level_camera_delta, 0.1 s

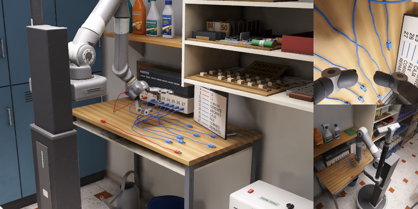R -13 634 2141, 63 77 -3, 76 -62 19, 22, tips 0 -24 157, 30 125 157, 0 22 160, -30 124 157. Camera 1544, 0 27 96, 100 0 0

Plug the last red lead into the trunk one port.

R510504462514535495501t500500500i500500500m500500500r500499501
